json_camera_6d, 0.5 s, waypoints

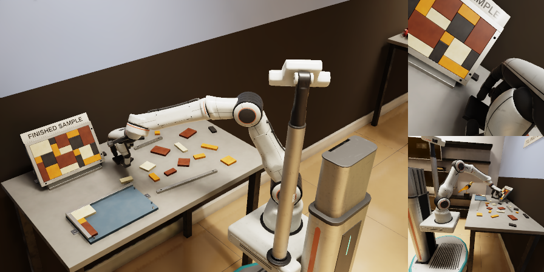R -356 103 1902, -8 80 59, -58 -52 63, 27, tips 23 33 155, 23 99 157, 9 64 89, -14 61 80, -31 59 72. Base. Camera 1982, 2 -86 -52
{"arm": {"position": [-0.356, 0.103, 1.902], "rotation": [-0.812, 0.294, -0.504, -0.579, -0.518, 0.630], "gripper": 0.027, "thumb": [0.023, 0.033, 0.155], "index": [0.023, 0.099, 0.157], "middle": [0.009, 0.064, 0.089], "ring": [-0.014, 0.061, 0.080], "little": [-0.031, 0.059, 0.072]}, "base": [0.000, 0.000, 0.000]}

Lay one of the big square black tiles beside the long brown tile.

{"arm": {"position": [-0.359, 0.202, 1.739], "rotation": [-0.779, 0.315, -0.542, -0.617, -0.538, 0.574], "gripper": 0.011, "thumb": [0.024, 0.044, 0.151], "index": [0.025, 0.090, 0.154], "middle": [0.009, 0.064, 0.089], "ring": [-0.015, 0.061, 0.080], "little": [-0.030, 0.059, 0.072]}, "base": [0.000, 0.000, 0.000]}
